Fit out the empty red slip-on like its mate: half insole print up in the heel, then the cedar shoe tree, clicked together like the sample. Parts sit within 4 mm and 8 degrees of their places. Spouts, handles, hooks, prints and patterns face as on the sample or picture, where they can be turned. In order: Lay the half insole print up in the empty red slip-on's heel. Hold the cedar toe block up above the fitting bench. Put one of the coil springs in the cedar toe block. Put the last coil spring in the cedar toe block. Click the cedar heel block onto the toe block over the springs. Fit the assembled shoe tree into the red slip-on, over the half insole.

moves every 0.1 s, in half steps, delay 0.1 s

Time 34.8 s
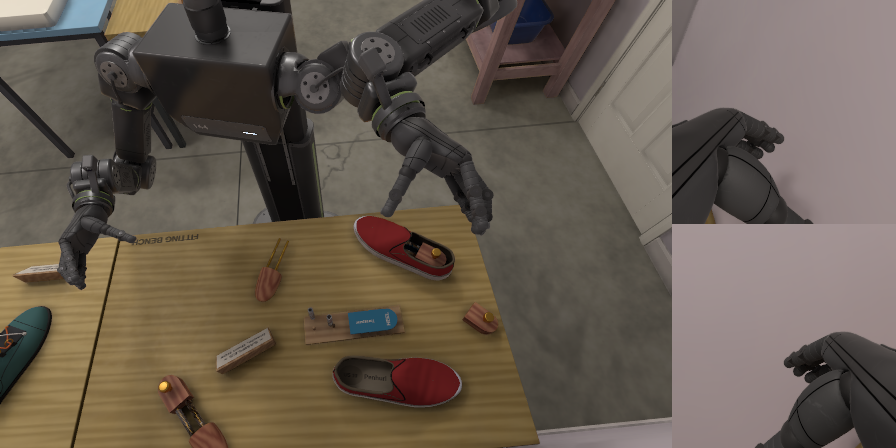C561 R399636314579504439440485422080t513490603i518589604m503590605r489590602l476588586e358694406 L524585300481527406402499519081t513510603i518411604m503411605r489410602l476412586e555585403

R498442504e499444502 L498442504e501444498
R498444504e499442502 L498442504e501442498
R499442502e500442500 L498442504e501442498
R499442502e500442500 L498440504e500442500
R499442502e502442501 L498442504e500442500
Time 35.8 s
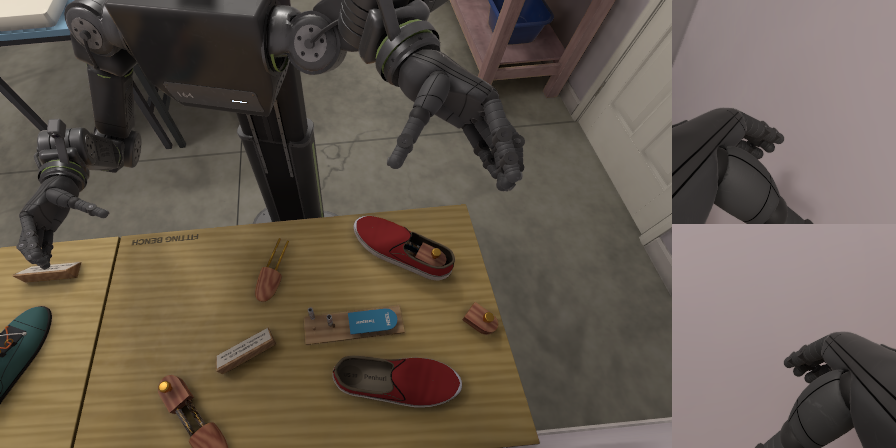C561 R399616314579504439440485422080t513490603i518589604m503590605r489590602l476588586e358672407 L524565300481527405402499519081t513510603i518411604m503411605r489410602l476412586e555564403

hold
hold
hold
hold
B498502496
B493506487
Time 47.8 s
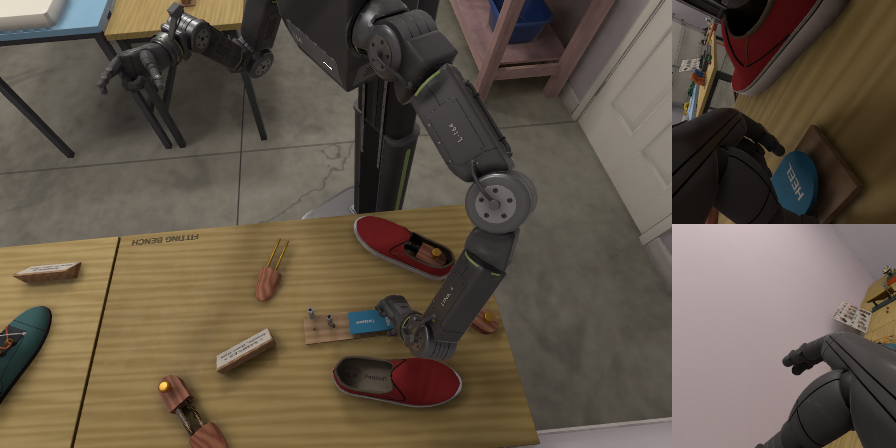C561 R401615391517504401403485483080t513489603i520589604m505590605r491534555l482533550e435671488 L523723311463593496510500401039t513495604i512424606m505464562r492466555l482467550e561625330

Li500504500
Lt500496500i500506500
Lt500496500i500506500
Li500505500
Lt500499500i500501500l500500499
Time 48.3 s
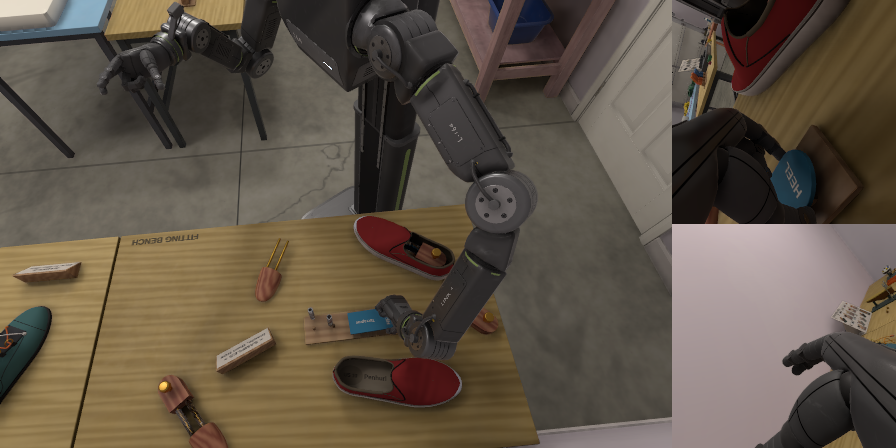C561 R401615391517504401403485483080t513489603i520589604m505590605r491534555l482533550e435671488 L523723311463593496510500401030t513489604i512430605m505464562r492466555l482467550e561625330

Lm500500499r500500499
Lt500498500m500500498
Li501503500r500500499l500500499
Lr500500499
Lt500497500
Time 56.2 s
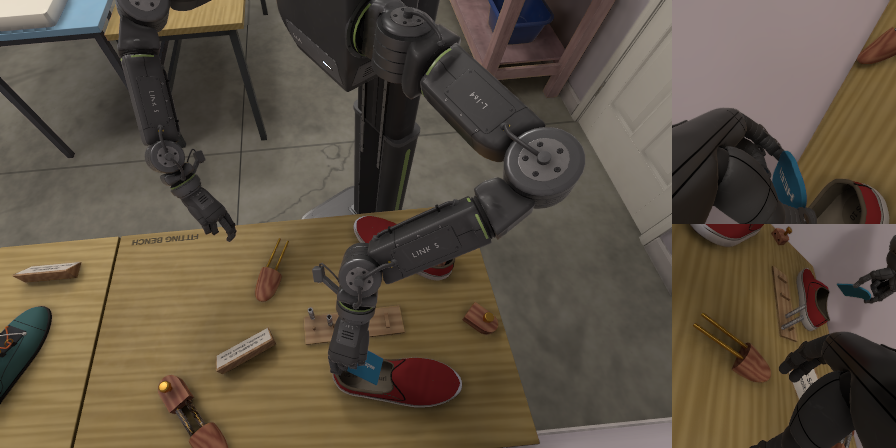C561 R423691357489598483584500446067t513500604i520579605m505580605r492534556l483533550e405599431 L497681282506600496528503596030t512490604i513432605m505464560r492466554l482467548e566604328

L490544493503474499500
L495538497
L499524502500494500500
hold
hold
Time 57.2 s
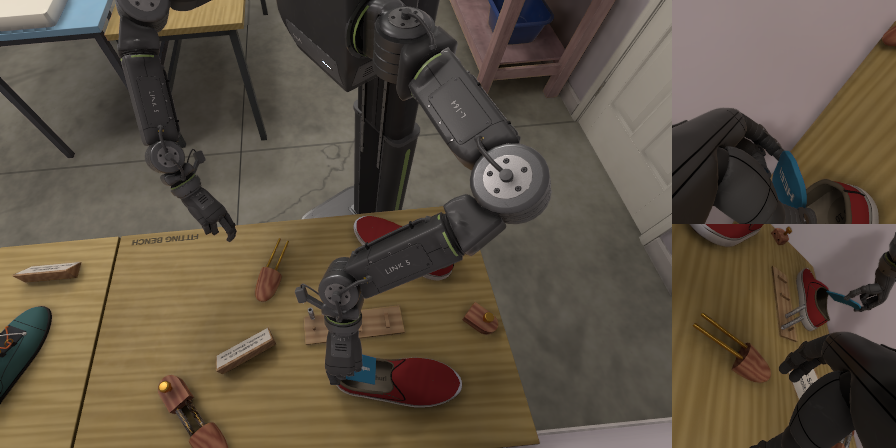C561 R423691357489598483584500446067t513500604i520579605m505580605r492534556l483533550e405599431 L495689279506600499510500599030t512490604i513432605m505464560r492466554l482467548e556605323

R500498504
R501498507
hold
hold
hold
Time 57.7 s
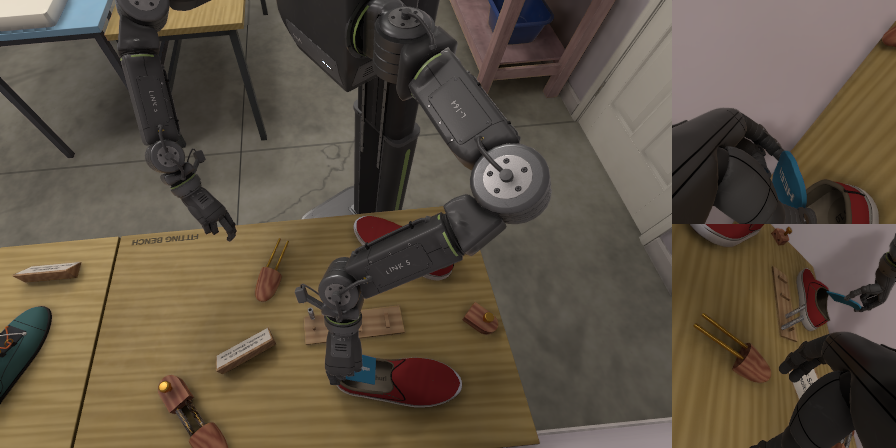C561 R423691357489598483584500446067t513500604i520579605m505580605r492534556l483533550e405599431 L495689279506600499510500599030t512490604i513432605m505464560r492466554l482467548e556605323

R501498503
hold
L500500504
L497512505498500504500
L493526506498500510500
L498544504498502510500
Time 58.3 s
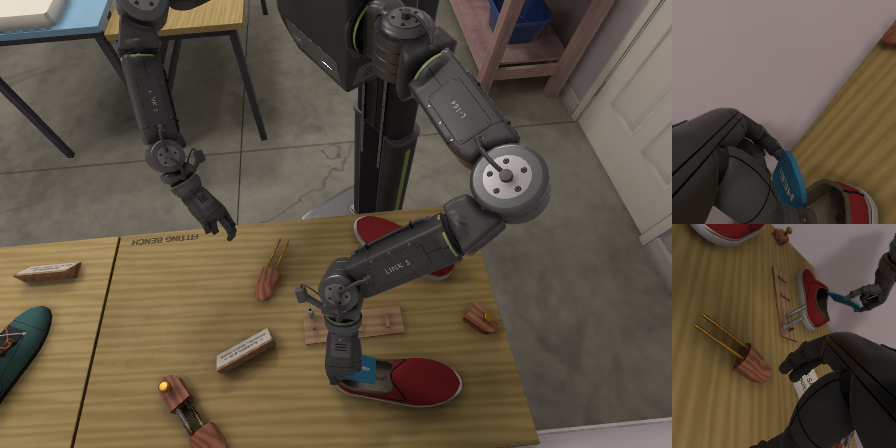C561 R423691357489598483584500446067t513500604i520579605m505580605r492534556l483533550e404599431 L495690280506600499510500599030t512490604i513432605m505464560r492466554l482467548e556605323

L510554502498502508500e488518497
L523554502e494520499
L535548501498500504500
L542540500
L547536498
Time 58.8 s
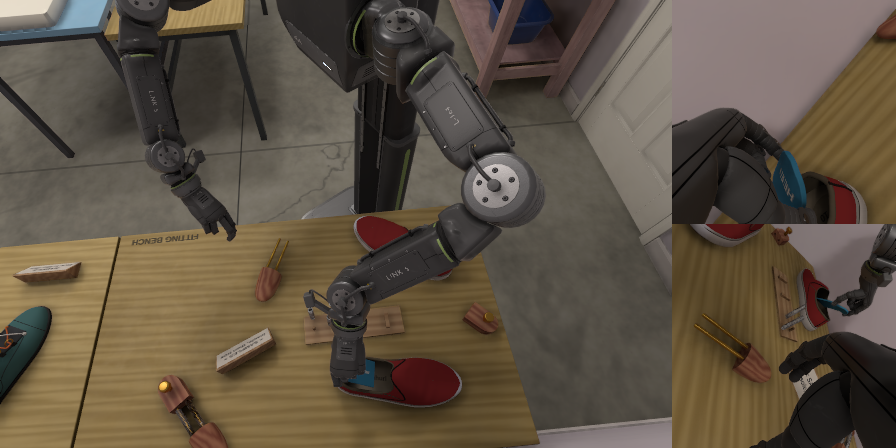C561 R423691357489598483584500446067t513500604i520579605m505580605r492534556l483533550e404599431 L496699279501600498511502599030t512490604i513432605m505464560r492466554l482467548e555608323

L545532499
L538530498
L527526499
L517522501
L507514503
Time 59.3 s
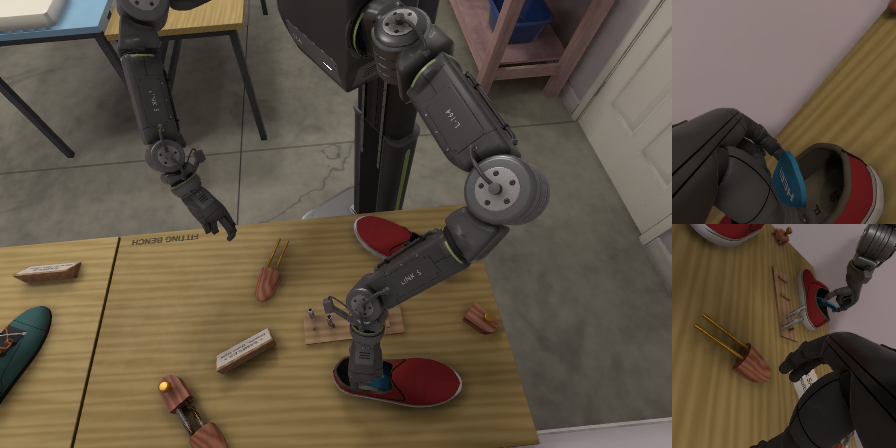C561 R423691357489598483584500446067t513500604i520579605m505580605r492534556l483533550e404599431 L504706279500600498511502599030t512490604i513432605m505464560r492466554l482467548e556609324

L503508504
hold
hold
hold
Lt501498500
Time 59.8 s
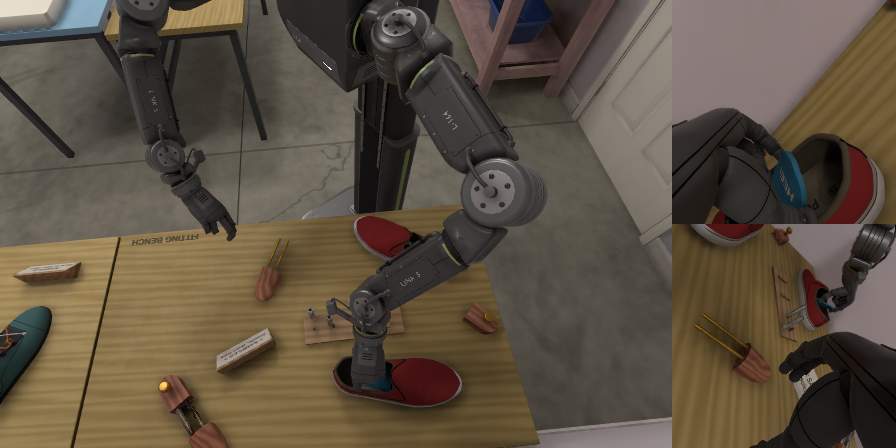C561 R423691357489598483584500446067t513500604i520579605m505580605r492534556l483533550e404599431 L505708279500600498510502599030t512490604i513432605m505464560r492466554l482467548e555610323

Lt500499500i500501500
Lt500501500i500499500
hold
Lt500502500i500498500
Lt500503500i500498500
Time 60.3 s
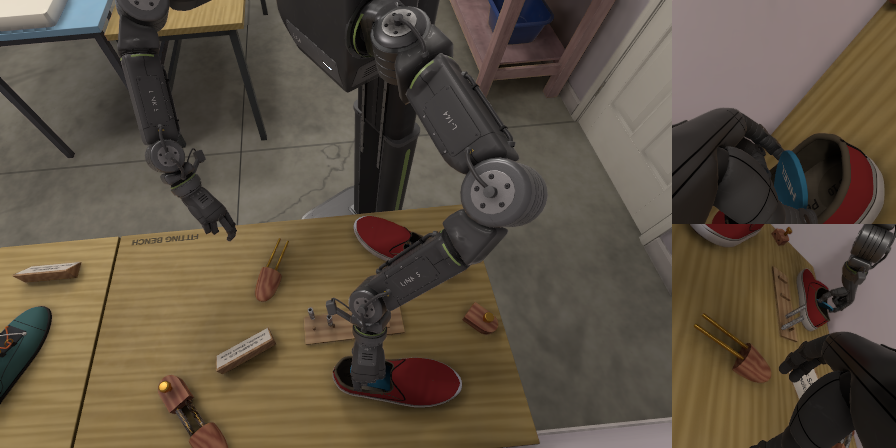C561 R423691357489598483584500446067t513500604i520579605m505580605r492534556l483533550e404599431 L505709279500600498510502599032t513492604i513430605m505464560r492466554l482467548e555610323

Lt500505500i500495500
Lm500500501r500500501l500500501
Lm500500502
Lr500500501l500500501
L501496503r500500501l500500501
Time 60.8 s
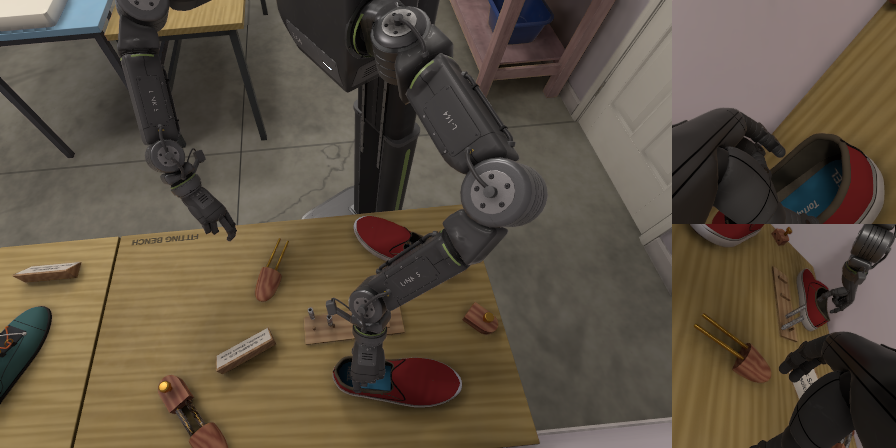C561 R423691357489598483584500446067t513500604i520579605m505580605r492534556l483533550e404599431 L505708279500600498510502599040t513497604i513425605m505464562r492467555l482467549e555610323

L501486503
L498472504
L485456504
L473446505
L464450505
L466460506
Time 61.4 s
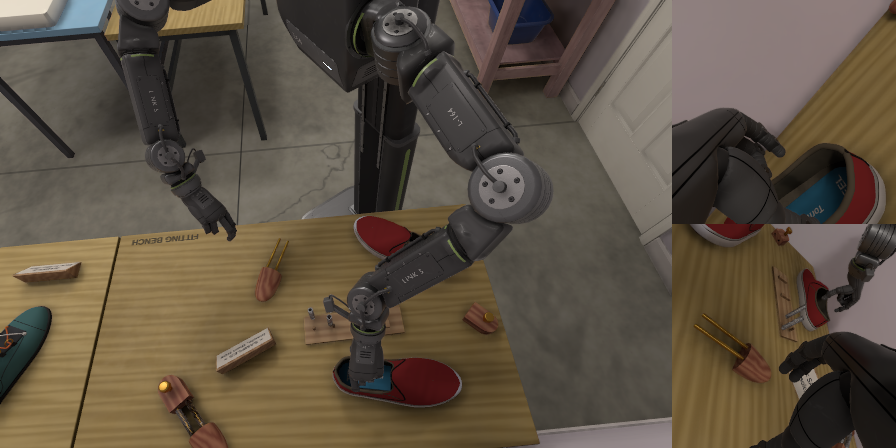C561 R423691357489598483584500446067t513500604i520579605m505580605r492534556l483533550e404599431 L503703279500600498510502599040t513497604i513425605m505464562r492467555l482467550e558608324

L476476504
hold
hold
hold
hold
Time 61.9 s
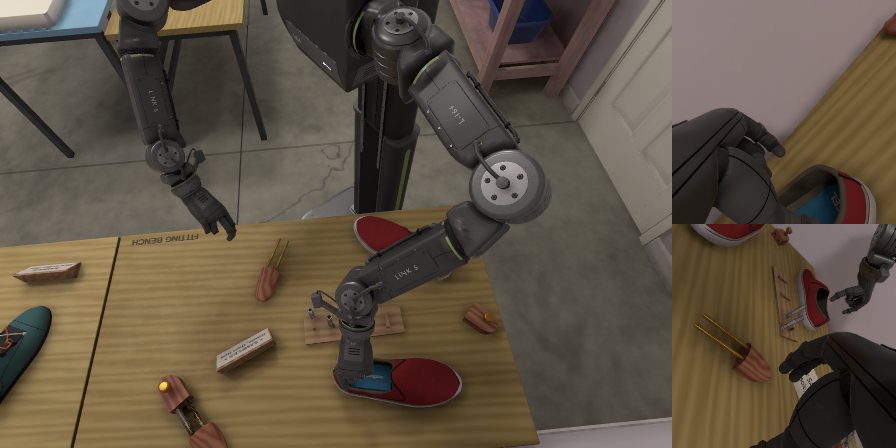C561 R423691357489598483584500446067t513500604i520579605m505580605r492534556l483533550e404599431 L499698279500600498510502599040t513497604i513425605m505464562r492467555l482467550e557608324

Li500499500
Lt500503500i502496500m500499508
Lt500507500i504491500m499490527
Lt500511499i505489499m499465539
Lt500510499i505492500m500454532
Li504495499m501462514
Lm501478502
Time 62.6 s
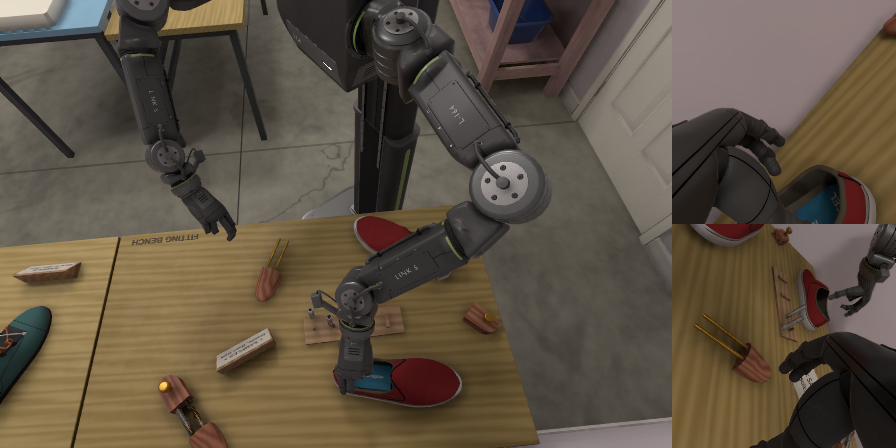C561 R423691357489598483584500446067t513500604i520579605m505580605r492534556l483533550e404599431 L499698279500600498511502599072t513508604i518413605m504434603r492467555l482467550e557608324

Lm501490500
hold
L501492503
L501480503
L504470506500500496500t500496501i500504500m500504500
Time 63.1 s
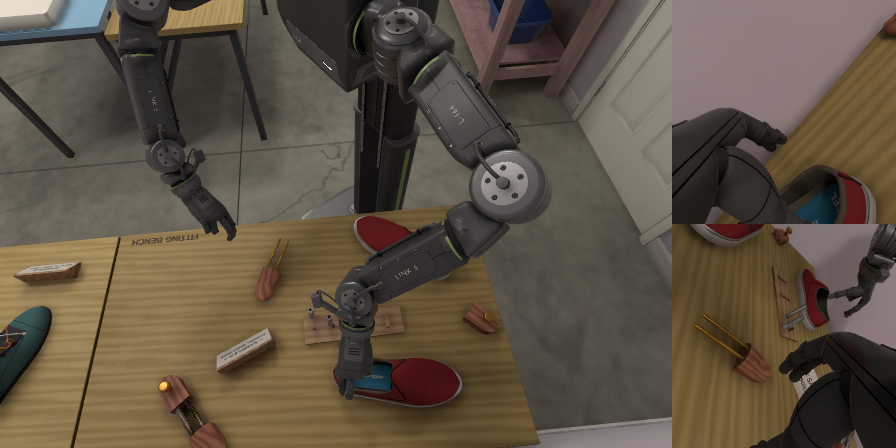C561 R423691357489598483584500446067t513500604i520579605m505580605r492534556l483533550e404599431 L499698279500600498511502599081t513510603i520414605m505411606r492467555l482467550e557608324

L509470509501500487500t500490501i500510500m500510500
L517480515501498478500t500486501i500509500m500511500
L525498518504498469500t500488500i500506499m500511500
L530516521504498462500t500489500i500507499m500511500
L534526522504498458500t500498500i500500499m500501500
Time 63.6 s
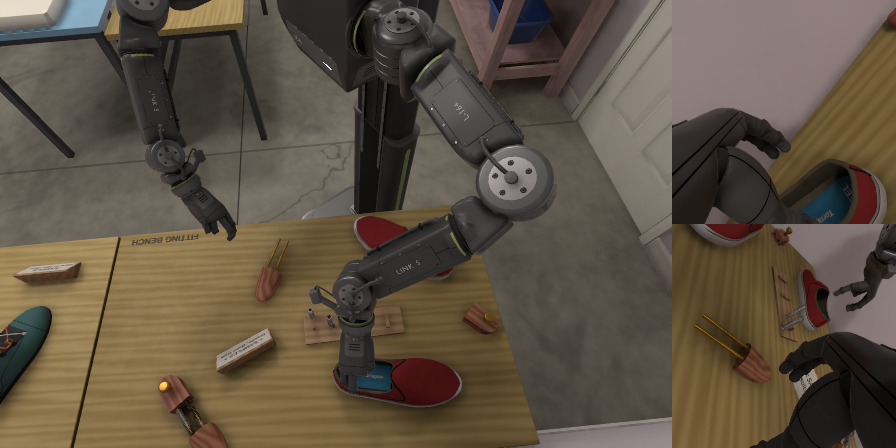C561 R423691357489598483584500446067t513500604i520579605m505580605r492534556l483533550e404599431 L501694281509600498510501599060t513496605i520425606m505423606r492467555l482467550e559607324

L535532523504498458500t500498500i500501500m500501500r500500499l500500499
L534532522505498461500t500497500i500503500m500504500r500499500l501500500
L530532521505498467500t500498500i500502500m500502499e458508485
L521532516502498477500i500502500m500501500r500500499l500500499
L513526510t500499500i500502500m500502500r500500501l500500501
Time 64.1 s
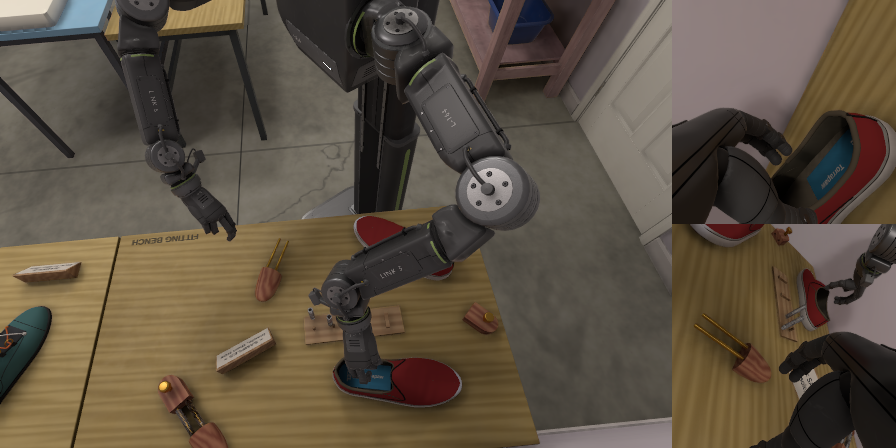C561 R423691357489598483584500446067t513500604i520579605m505580605r492534556l483533550e404599431 L509700284535594502508495600049t513491605i520429605m505430605r492466555l483467550e552609322

L506516507501500494500i500501500m500502500r499500500l499500500
L505506504i500501500r500500501l500500501
Lt500498500i500501500m500501500r500500499
Lt500499500r500500501
Lr500500501
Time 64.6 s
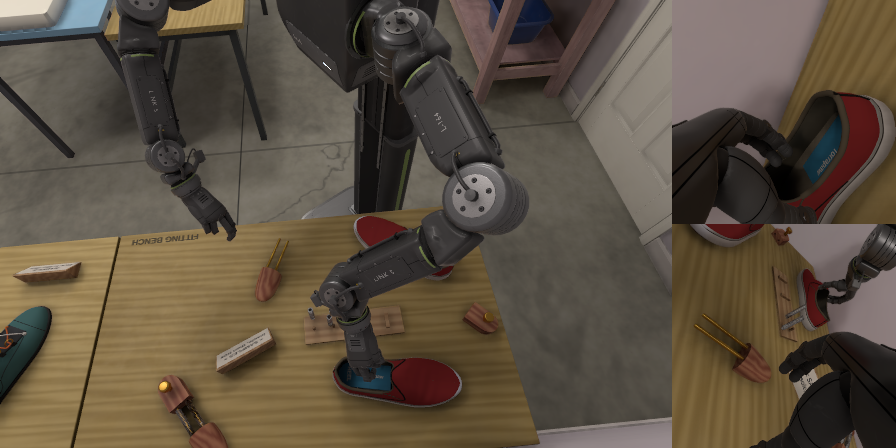C561 R423691357489598483584500446067t513500604i520579605m505580605r492534556l483533550e404599431 L510704286541591503508493599045t513489605i520431605m505431605r492466555l482467550e549610321

L499500502r500500501
L499510502
L501522503r500500499
L501534503
L501542503
L501548503
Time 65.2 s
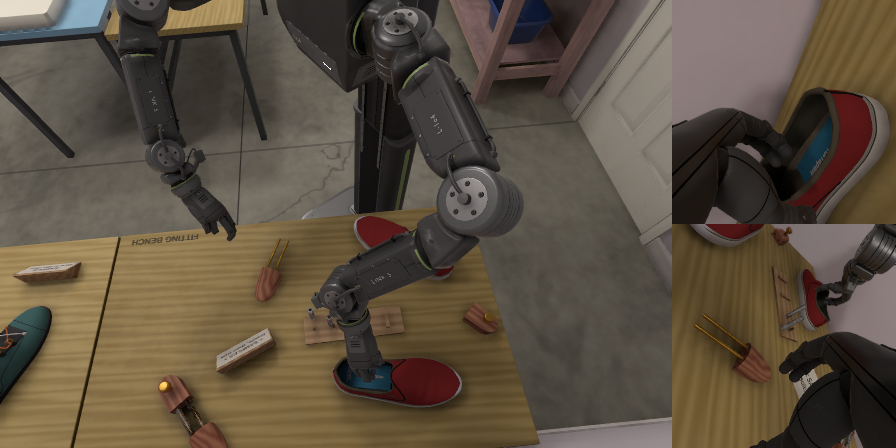C561 R423691357489598483584500446067t513500604i520579605m505580605r492534556l483533550e404599431 L511708285541591503508493599045t513489605i520431605m505432605r492466555l482467550e547611320

L500548504
L500542504e476530500
L501534503
L501524503
L501518503
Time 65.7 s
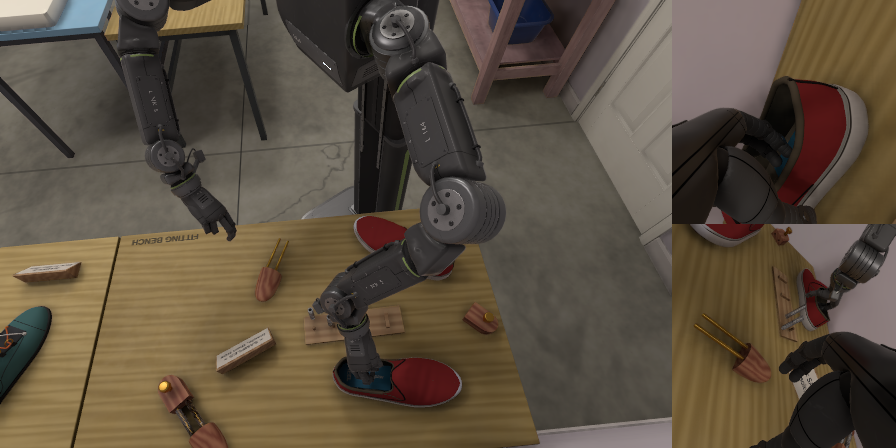C561 R423691357489598483584500446067t513500604i520579605m505580605r492534556l483533550e404599431 L510717286541591503507493599045t513489605i520431605m505432605r492466555l482467550e542616320

L501512503
L499510502
L499506502
hold
hold
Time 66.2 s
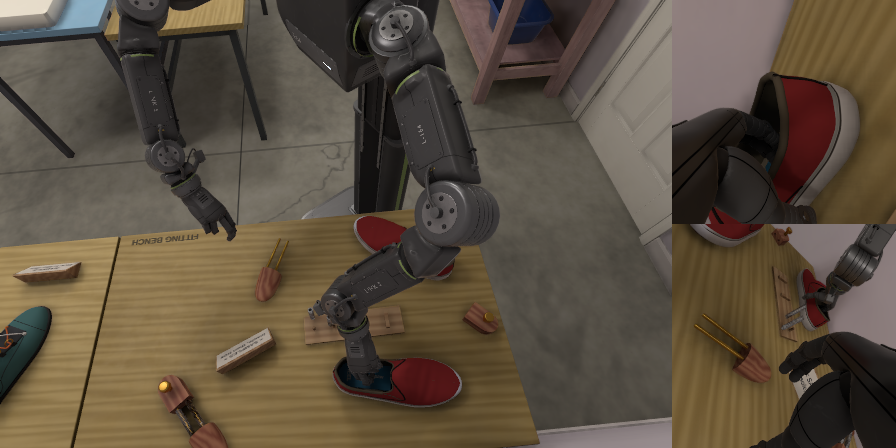C561 R423691357489598483584500446067t513500604i520579605m505580605r492534556l483533550e404599431 L510719285541591503508493599045t513489605i520432605m505432605r492466555l482467550e540618320

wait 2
L501498503
L502498501
Li501500500
L503498499
L504498497i501500500
hold
L504498497
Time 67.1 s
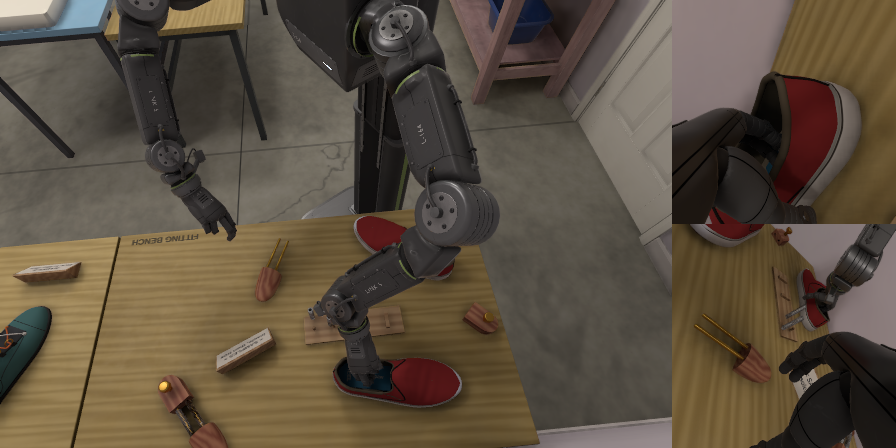C561 R423691357489598483584500446067t513500604i520579605m505580605r492534556l483533550e405599431 L511719285541591503508493600044t513489605i520432605m505432605r492466555l482467550e541618320

hold
Li500499500
L501494503
L501488503t500501500
L501480503i499499500
L501472503i499500500
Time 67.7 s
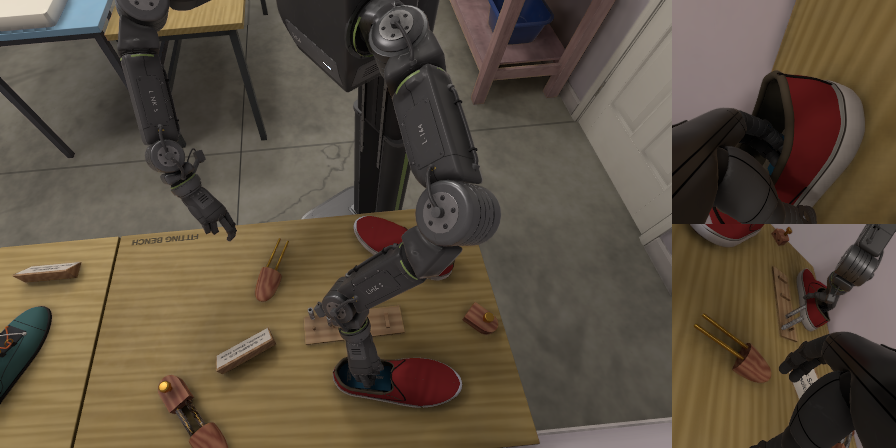C561 R423691357489598483584500446067t513500604i520579605m505580605r492534556l483533550e405599431 L511719284541591503508493599045t513489605i521432605m505432605r492466555l482467550e541617320

L501460503
L501446503
L501430503
L501418503
L501424503
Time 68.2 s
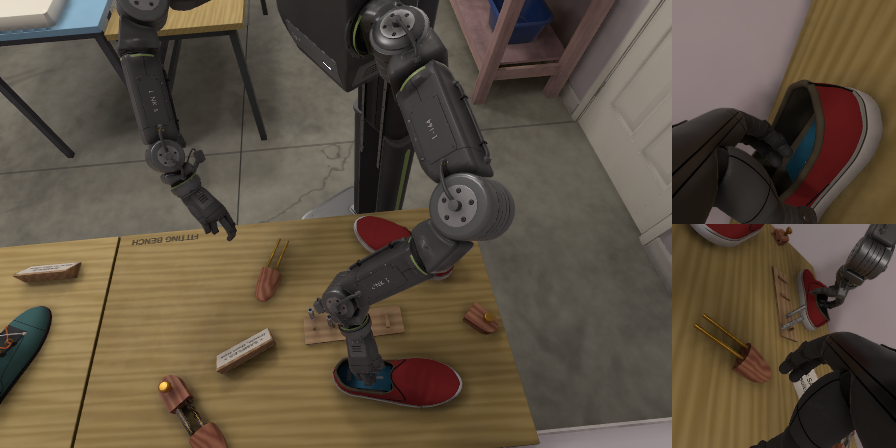C561 R423691357489598483584500446067t513500604i520579605m505580605r492534556l483533550e404599431 L511711284541591503508494600045t513490605i520432605m505432605r492466555l482467550e546613321

L500438504
L501462503
L501480503
hold
hold
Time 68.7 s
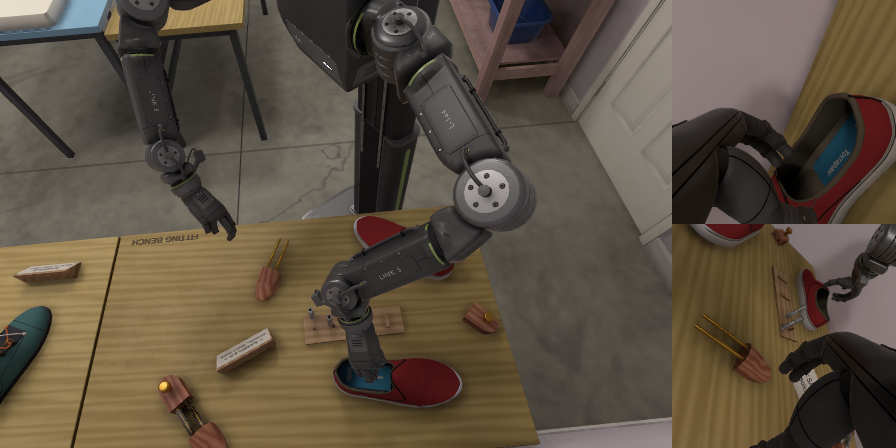C561 R423691357489598483584500446067t513500604i520579605m505580605r492534556l483533550e404599431 L511700284541591503508493599045t513490605i520432605m505432605r492466555l482467550e552609322

hold
L497514507
L493532510
L490556511
L490570511e444530487
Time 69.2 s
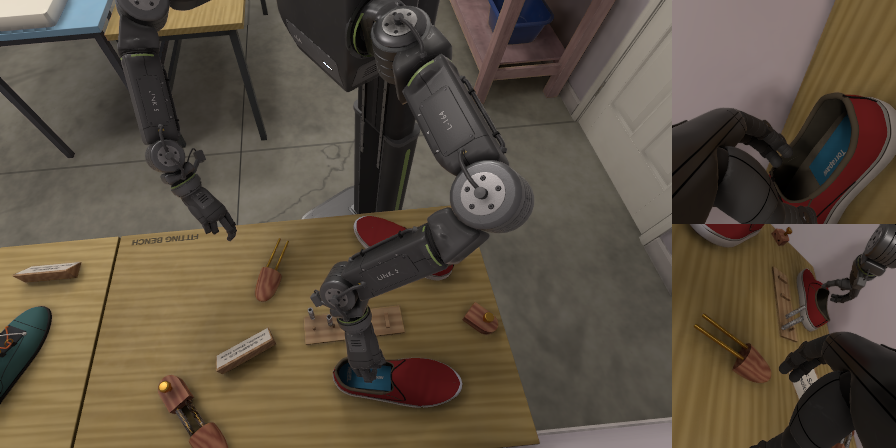C561 R423691357489598483584500446067t513500604i520579605m505580605r492534556l483533550e404599431 L510702285541591503508493599045t513490605i520432605m505432605r492466555l482467550e551610322

L491576509
L497572507
L499556506
L500540504
L500524504
